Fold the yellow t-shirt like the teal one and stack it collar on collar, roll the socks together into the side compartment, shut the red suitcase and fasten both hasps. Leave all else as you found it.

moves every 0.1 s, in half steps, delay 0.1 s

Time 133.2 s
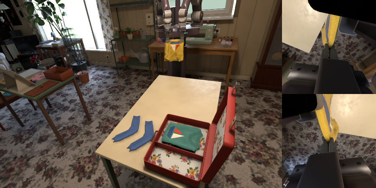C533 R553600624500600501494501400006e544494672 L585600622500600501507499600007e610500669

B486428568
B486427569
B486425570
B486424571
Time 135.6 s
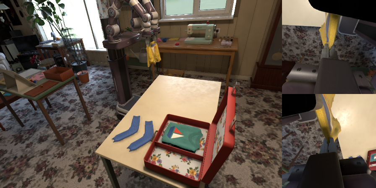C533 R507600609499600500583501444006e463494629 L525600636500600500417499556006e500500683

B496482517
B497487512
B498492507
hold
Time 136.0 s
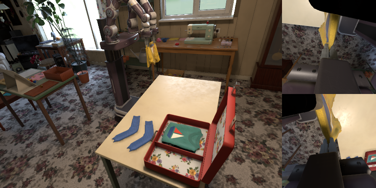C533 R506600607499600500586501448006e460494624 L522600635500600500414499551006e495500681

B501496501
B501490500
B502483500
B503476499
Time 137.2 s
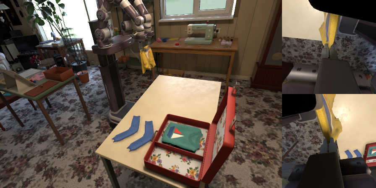C533 R490600572499600500586501449006e443494585 L507600600499600500414499551006e477500642

B508432499
B508429499
B509427499
B510425499
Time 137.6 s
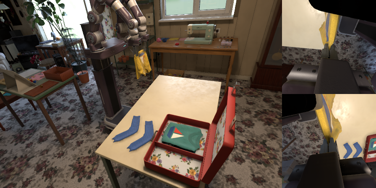C533 R478600545499600500586501448006e430494558 L494600573499600500414499551006e465499615

B509426499
B509425499
B509425498
B509426498
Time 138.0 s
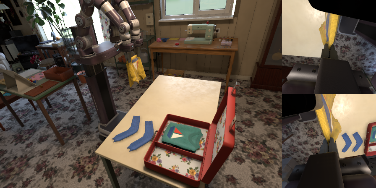C533 R466600519499600500585501448006e420494537 L483600547499600500414499552006e455500593

B509427499
B509430499
B509432499
B508436499
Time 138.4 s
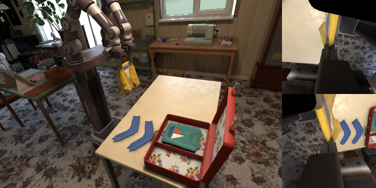C533 R453600491499600500585501448006e407494508 L470600518500600500415499552006e442499565

B507438499
B507444499
B507448499
B506454500
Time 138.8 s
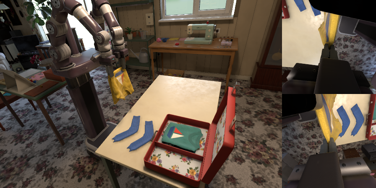C533 R441600464499600500585501447006e394494480 L458600492500600500415499552006e429499536

B505459500
B504464500
B503471499
B503477499
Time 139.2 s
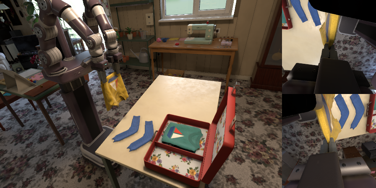C533 R434600449499600500585501447006e388494466 L451600477499600501415499552006e423499522

B502484499
B501490500
hold
hold
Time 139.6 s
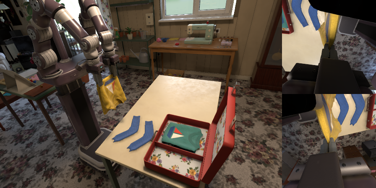C533 R431600443499600501585501447006e386494461 L448600471499600501415499552006e421499518

hold
hold
hold
hold
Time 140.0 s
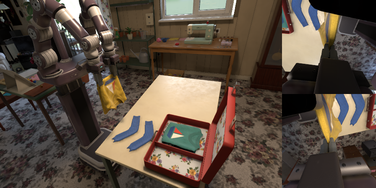C533 R432600444499600500585501447006e386494461 L448600472499600500415499552006e421499518

hold
hold
hold
B502500500
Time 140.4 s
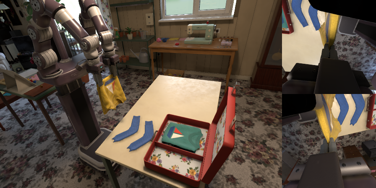C533 R431600444499600500585501447006e386494461 L448600472499600500415499552006e421499518

B508500501
B517500503
B527500505
B536500506
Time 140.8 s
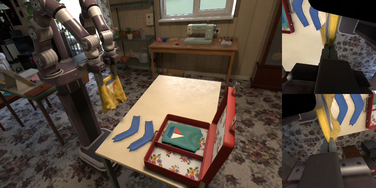C533 R434599443499600500585501448006e389494460 L450600471500600500415500552006e424500516

B545500507
B552501508
B557501509
B561501510
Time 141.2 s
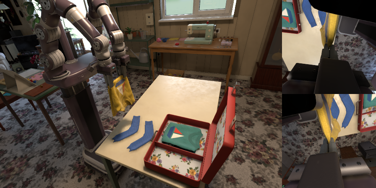C533 R454600433499600500586501450006e411494448 L470600462500600500413499550006e444500506

B564500511
B564500511
B564501511
B562501510
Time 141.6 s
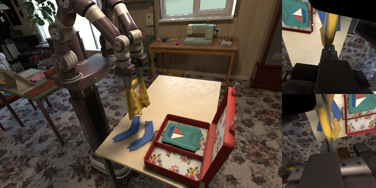C533 R480600422499600500588501452006e436494436 L495600451499600500412499547006e468500494

B558501509
B553500509
B547500508
B539500507
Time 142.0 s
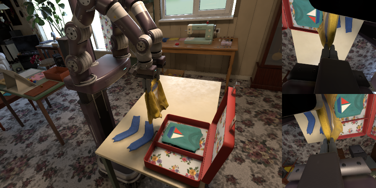C533 R501600414499600500589501454006e453494428 L515600443499600500411499545006e484499487

B530500505
B520500503
B511500501
hold
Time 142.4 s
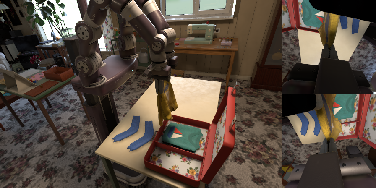C533 R514600409499600500590501456006e467494423 L528600439499600500410499544006e496499482

hold
hold
hold
hold
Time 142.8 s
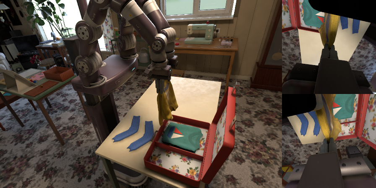C533 R514600410499600500590501456006e467494422 L528600439500600500410500544006e496499482

hold
hold
hold
hold
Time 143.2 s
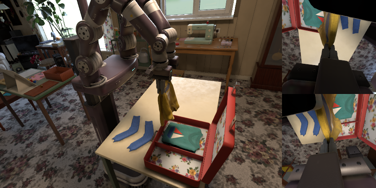C533 R514600409499600500590501456006e467494422 L528600439499600500410499544006e496499482

hold
hold
hold
hold
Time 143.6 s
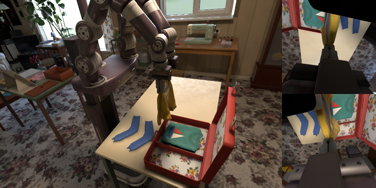C533 R514600409499600500590501456006e467494422 L528600439499600500410499544006e497500482

hold
hold
hold
hold
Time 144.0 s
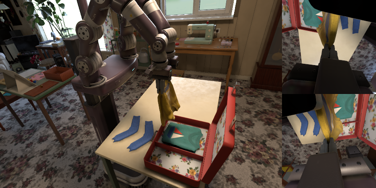C533 R514600409499600500590501456006e467494422 L528600439499600500410499544006e496499482

hold
hold
hold
hold
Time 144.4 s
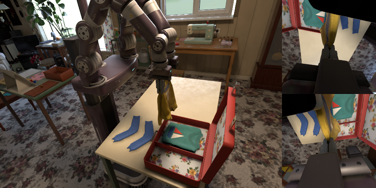C533 R514600409499600500590501456006e467494422 L528600439499600500410499544006e496500482

hold
hold
hold
hold
